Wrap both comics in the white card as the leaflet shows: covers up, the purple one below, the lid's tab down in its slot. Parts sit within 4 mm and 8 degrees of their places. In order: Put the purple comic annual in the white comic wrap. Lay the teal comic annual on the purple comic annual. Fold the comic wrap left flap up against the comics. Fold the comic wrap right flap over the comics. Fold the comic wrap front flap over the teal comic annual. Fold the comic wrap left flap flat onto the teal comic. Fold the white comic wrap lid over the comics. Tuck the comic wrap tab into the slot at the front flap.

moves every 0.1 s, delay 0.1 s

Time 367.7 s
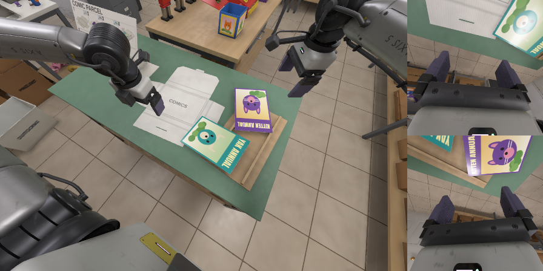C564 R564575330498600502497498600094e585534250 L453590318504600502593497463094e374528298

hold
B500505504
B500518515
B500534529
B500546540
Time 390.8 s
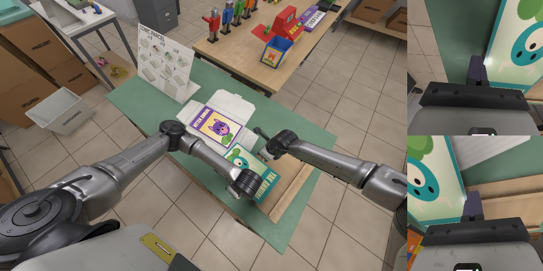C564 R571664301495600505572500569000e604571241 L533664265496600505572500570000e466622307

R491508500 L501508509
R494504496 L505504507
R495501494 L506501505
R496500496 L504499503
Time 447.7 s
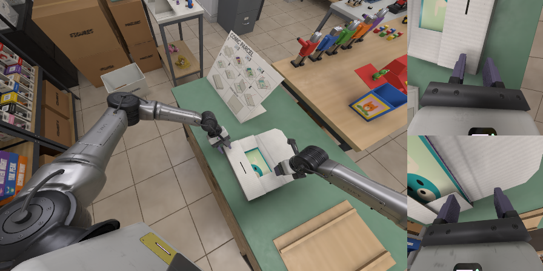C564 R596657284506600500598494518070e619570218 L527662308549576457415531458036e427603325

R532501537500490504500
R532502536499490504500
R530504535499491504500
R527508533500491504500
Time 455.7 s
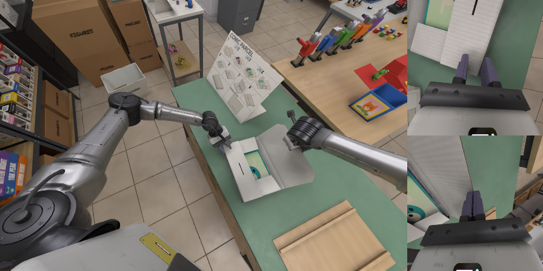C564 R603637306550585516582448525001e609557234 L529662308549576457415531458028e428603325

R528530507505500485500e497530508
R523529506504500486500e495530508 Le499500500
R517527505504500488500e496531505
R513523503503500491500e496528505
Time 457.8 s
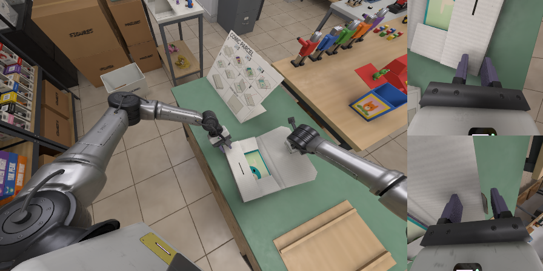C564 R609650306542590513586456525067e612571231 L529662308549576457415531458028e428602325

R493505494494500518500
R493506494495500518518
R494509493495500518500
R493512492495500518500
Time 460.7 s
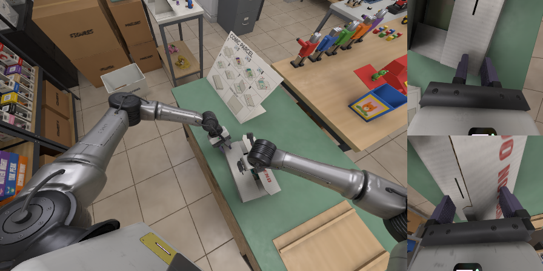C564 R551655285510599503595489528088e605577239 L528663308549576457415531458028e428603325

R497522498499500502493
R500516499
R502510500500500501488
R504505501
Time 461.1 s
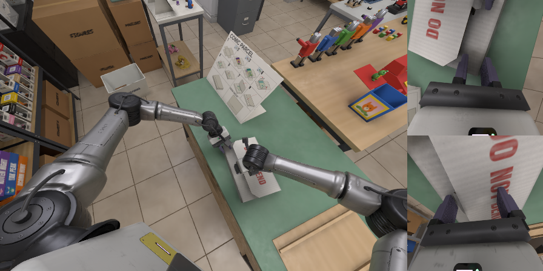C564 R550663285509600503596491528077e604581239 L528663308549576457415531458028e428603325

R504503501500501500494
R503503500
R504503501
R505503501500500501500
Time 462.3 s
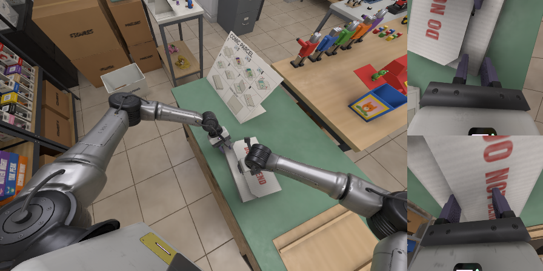C564 R552664285508600502596492527063e605582238 L528663308549576457415531458028e428603325

R496503498499500504497
R495503498499500506500
R494503498498500509500
R494505498497500510500
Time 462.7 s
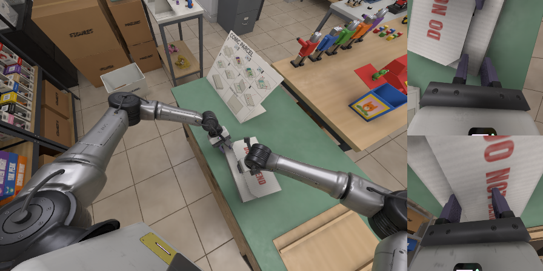C564 R551663285504600502596495528061e606581238 L528663308549576457415531458028e428603325

R495505498497500510500
hold
R495506498499500505500
hold
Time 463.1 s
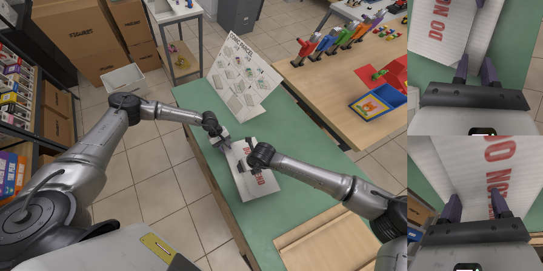C564 R550663285496600499596504527061e607582236 L528663308549576457415531458028e428603325

R496506498
R496506498499500502500
R496504498500500500500 L499500499498500499500
R497502498501500497500 L499500499495500498500
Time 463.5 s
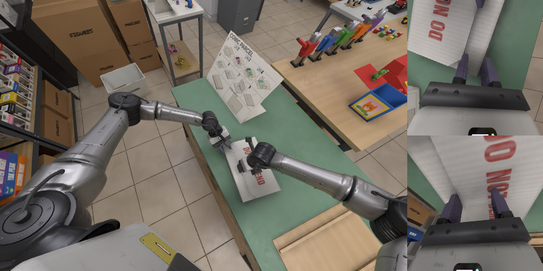C564 R550663285497600499596503527060e607582236 L528663308549575456415531457028e428603325

R496500498501500496500 L499499500493500498500
R496498498501500497500 L500499500493500498500
R497498499501500498500 L500500500492500498500
R499498499500500498500 L500500500492500498500
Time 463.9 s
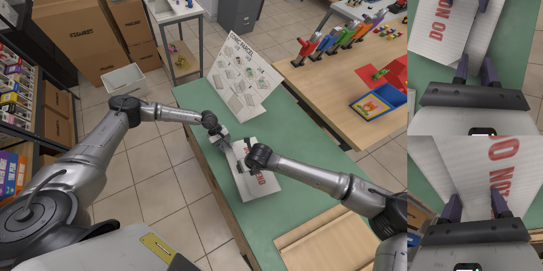C564 R549663285503600501596497527060e606581238 L528662308551569448416529454028e427606323

L500501500494500498500
R500499499500500499500 L500502500496500499500
hold
R500500500
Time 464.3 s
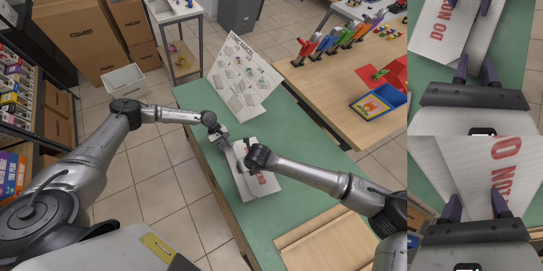C564 R549662284505600501596495527060e605580239 L528661308553564444416527453028e427608322

hold
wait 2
R500501500500500501500
R500503500500500502500
R500504500499500503500
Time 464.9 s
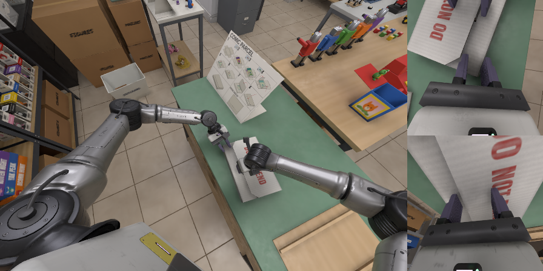C564 R549662284503600501596497527060e605581238 L528661308553564444416527452028e427608322

R500504500499500503500
R499504499499500503500
R499504499499500504500
R499504499499500504500
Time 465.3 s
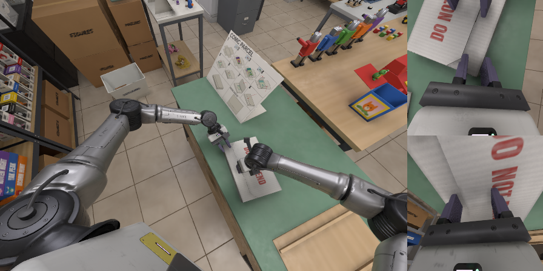C564 R549663284499600500596501527060e606582237 L528662308553564444416527452028e427608322

R499505499499500504500
R499505499499500503500
hold
hold
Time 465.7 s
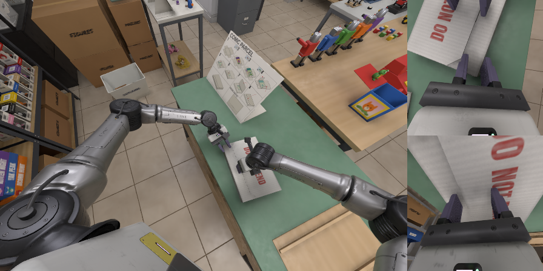C564 R549663284496600499596504527060e607582236 L528662308552564444416527452028e427608322

R499497499 L497494502
R501488499500500502535 L495488506500500501540
R509481499501501501500 L496485511502498504540
R520478497503502500500 L499485515504497508540
R532475495505504500500e521480473 L500485519505496512540
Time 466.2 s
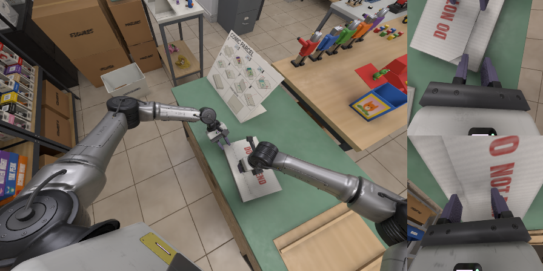C564 R552658284495600500596504526060e611578232 L527657312551567446416524451029e426603325

R540473493507506500500e524478465 L500485520506495514540
R545472493507506500500 L500485521506495514540e512472510
R546473492507506500500 L500485521506495514540e515472509
R545473493507506500500 L500485522507494515533
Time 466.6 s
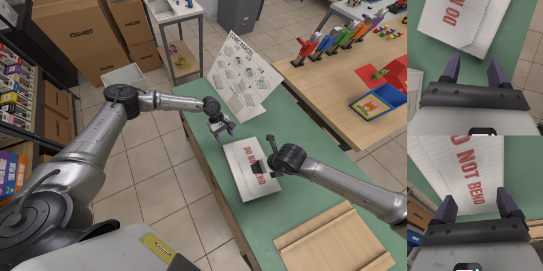C564 R569646281496599510598502519089e621569215 L526651320539580456416512447065e431591329

R542474493507506499500 L500486520506495514500
R534480494505505499500 L499489516505496511500
R523486496504503500500 L499492511504497508500
R511493499 L499496506
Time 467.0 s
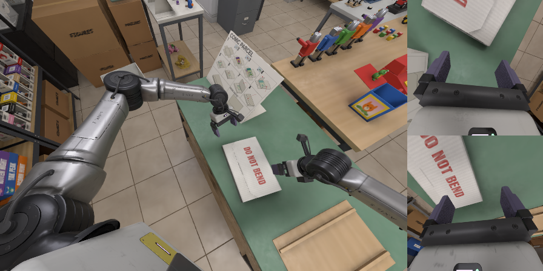C564 R585636278498598519599500511094e626566201 L526645328527590465419501442094e436584331

hold
hold
hold
hold
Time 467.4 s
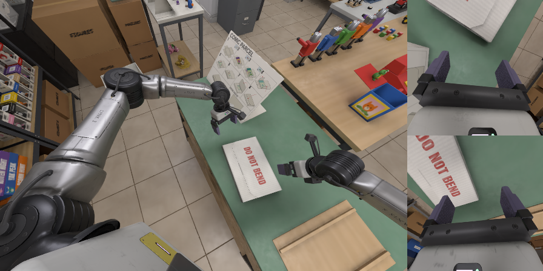C564 R587635278497598521599500511094e626565200 L526645329525591466419500441094e436583331

hold
hold
hold
hold
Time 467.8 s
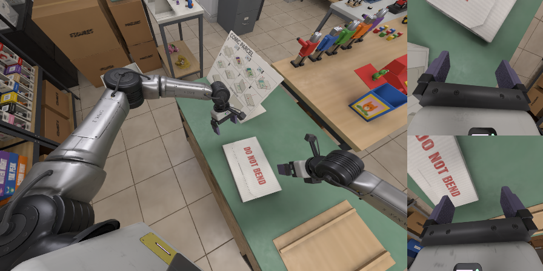C564 R587635278497598521599500511094e626565200 L526645329525591466419500441094e436583331

hold
hold
hold
hold
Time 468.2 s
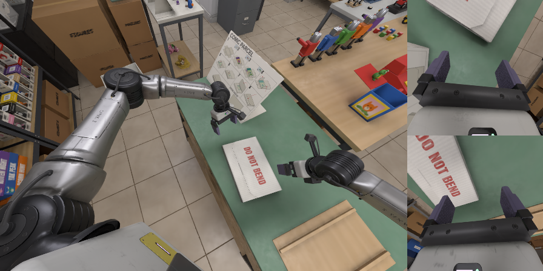C564 R587635278497598521599500511094e626565200 L526645329525591466419500441094e436583331

done
